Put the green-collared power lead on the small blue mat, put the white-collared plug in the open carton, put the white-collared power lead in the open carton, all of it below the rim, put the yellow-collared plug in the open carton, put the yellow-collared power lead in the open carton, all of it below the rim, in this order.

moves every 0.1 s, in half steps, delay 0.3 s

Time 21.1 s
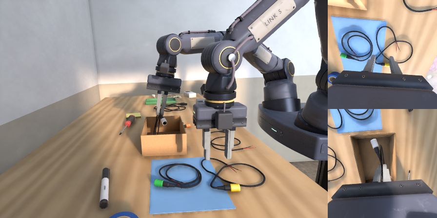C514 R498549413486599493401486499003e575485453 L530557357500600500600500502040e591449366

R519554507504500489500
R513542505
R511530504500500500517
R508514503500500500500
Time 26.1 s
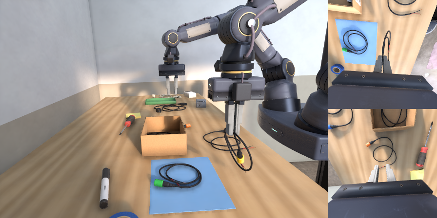C514 R509536465499600500400499499020e584458480 L540537358499600500600501502004e610441366

L446452578
L441462582502502499500
L442474584
L440482585
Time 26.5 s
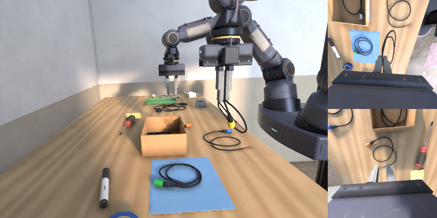C514 R509536465499600500400499499020e584458480 L533522371500600500600500502004e607441370

L438492586
L440496585
L444498579
L450498572
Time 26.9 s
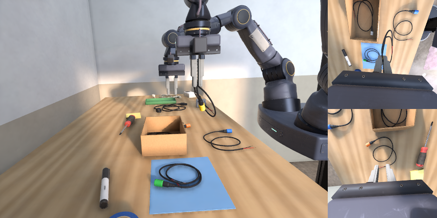C514 R509536465499600500400499499020e585458480 L519517388501600500600499502004e594444378

L458500561
L464500552
L474498539
L482498528
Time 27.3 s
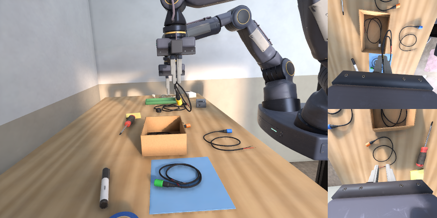C514 R509536465499600500400499499020e585458480 L507517404501600500600499502004e582451388

L490498516
hold
hold
hold
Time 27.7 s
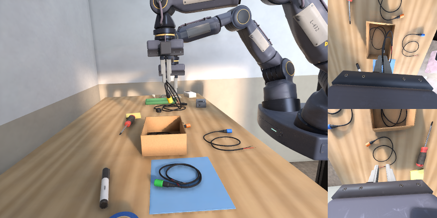C514 R509536465499600500400499499020e585458480 L502517412500600500600500501004e577454392

hold
L503498501498502501500
L500502500
L489516501
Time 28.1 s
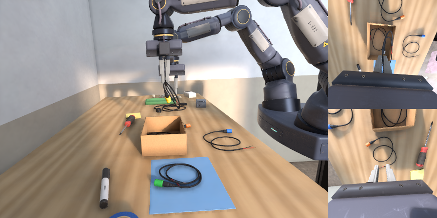C514 R509536465499600500400499499020e585458480 L501517412500600500600500501004e577454392

L476534500
L470552501
L472568502
L483576501e472530497
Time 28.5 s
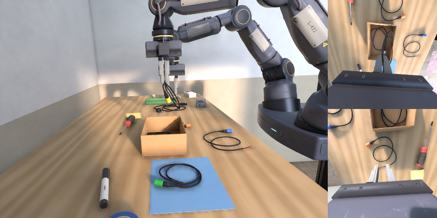C514 R509536465499600500400499499020e585458480 L500519412500600500600500501004e575457393

L494578501
R504498500 L496580502
L494580505
L490578507
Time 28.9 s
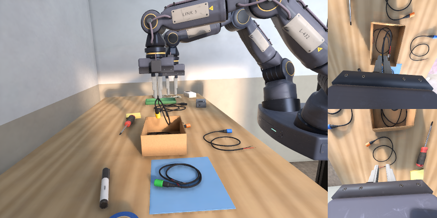C514 R509536465499600500400499499020e585458480 L494534412500600499600500501004e569463393

L486578509
L487568506
L493558503
L497546503
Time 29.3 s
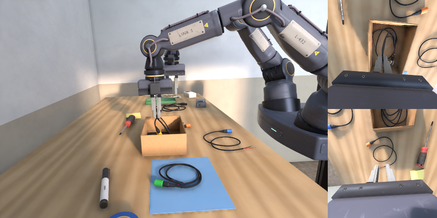C514 R510536465499600500400499499020e585457480 L493549413500600500600500501004e565467394

L499534503
L501516502
L500504500
hold
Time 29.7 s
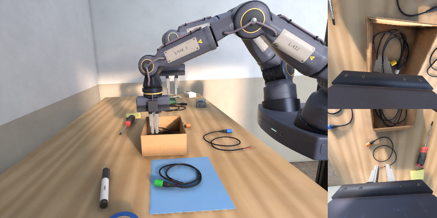C514 R510536465499600500400499499020e585457480 L490563414500600500600500501004e561475396

hold
L503498501
L503498501500500500517
hold
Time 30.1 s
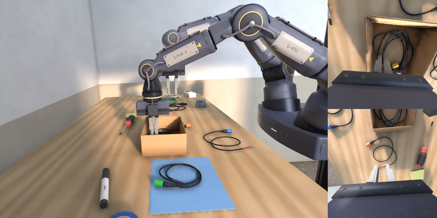C514 R510536465499600500400499499020e585457480 L490565414500600500600500501004e560475396

hold
hold
hold
hold
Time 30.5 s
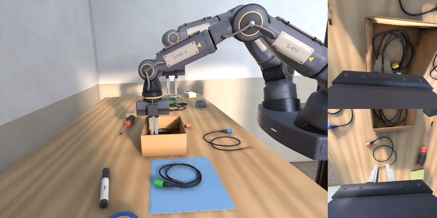C514 R510536465499600500400499499020e585457480 L490565414500600500600500501005e560475396

L502494499
L502474499
L503448501
L505422502
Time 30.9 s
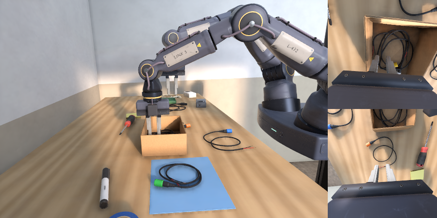C514 R510536465499600500400499499020e585457480 L490565414500600500600500501021e560475396

L513408499500500500524
L537406494
L566416489500500500540
L584432487500500500540
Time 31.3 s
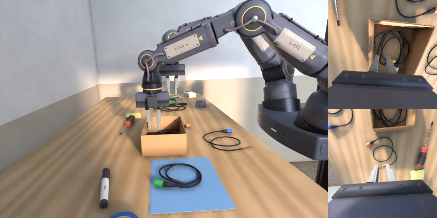C514 R510536465499600500400499499020e585457480 L490553414500600500600500501021e564469395

L590446485500500500540
L582458486499500498540
L562468491
L536484497
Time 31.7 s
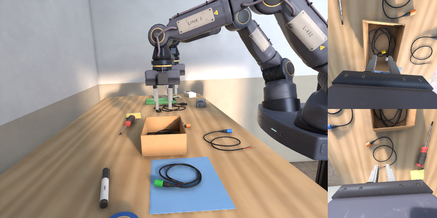C514 R510536465499600500400499499020e585457480 L504537412499600500600501501047e579453390

L515494500
hold
hold
hold
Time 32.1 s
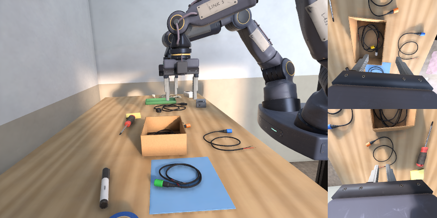C514 R510536465499600500400499499020e585458480 L515531410500600500600500501080e586448387

hold
hold
hold
hold
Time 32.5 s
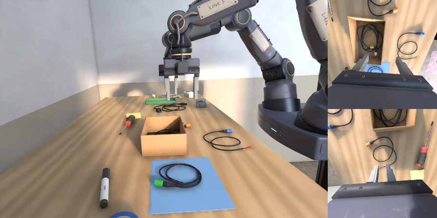C514 R510536465499600500400499499020e585457480 L515531410500600500600500501080e586448387

hold
hold
hold
hold
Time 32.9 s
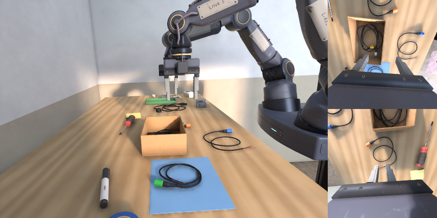C514 R510536465499600500400499499020e585457480 L515531410500600500600500501080e586448387

done
